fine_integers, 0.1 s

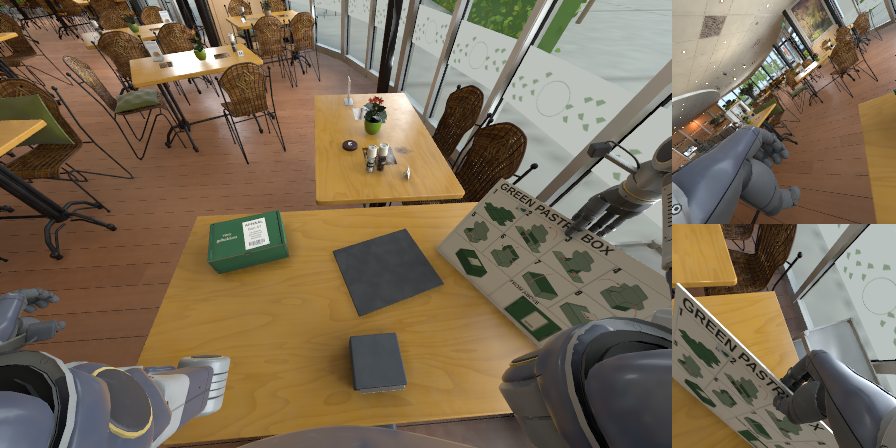R 411 -606 248, -26 34 -91, 55 -72 -42, 0, tips 16 39 124, 21 53 126, 4 52 125, -13 49 122, -27 50 110. L 278 567 224, 31 22 -93, -76 -52 -38, 41, tips 15 -19 124, 21 -75 125, 4 -75 125, -13 -76 122, -28 -77 109. Base. Head -3 52. Camera 108 -5 696, 62 -3 -78, -5 -100 0
41094,-60617,24774,-25761,-8699,1920,0,1565,3934,12418,2104,5266,12592,384,5155,12478,-1290,4938,12193,-2728,4950,10954,27812,56680,22403,-24641,12955,-2489,4137,1504,-1875,12447,2087,-7510,12545,371,-7515,12501,-1283,-7572,12188,-2754,-7744,10933,0,0,0,-508,8998

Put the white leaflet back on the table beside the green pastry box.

41116,-60617,26561,-25778,-8693,1911,0,1742,5845,11651,1999,4023,12090,419,4754,12259,-1217,4568,12028,-2704,5024,10947,27787,56681,22386,-24658,12958,-2504,4142,1514,-1862,12448,2084,-7471,12542,363,-7491,12495,-1280,-7530,12184,-2751,-7762,10932,2,0,-1,-495,8994
